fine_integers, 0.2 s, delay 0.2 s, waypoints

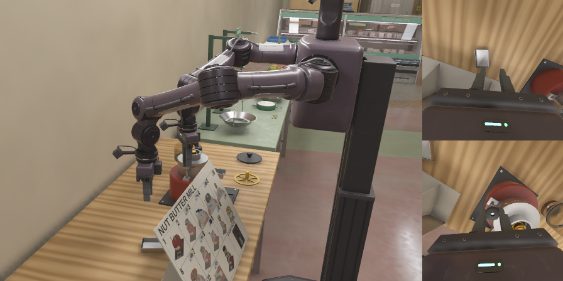R 494 72 191, 0 0 -100, 61 -79 1, 27. L 542 319 173, 0 0 -100, 25 -97 0, 30. Base. Camera 98 1282 780, 23 -90 -37, -97 -26 3
49412,7249,19066,29698,10077,18,2683,54191,31855,17332,31135,4000,-36,3047,0,0,0

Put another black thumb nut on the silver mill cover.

49359,7193,18895,31122,-3878,-28,0,54202,31853,17346,31169,3947,26,3047,80,22,1
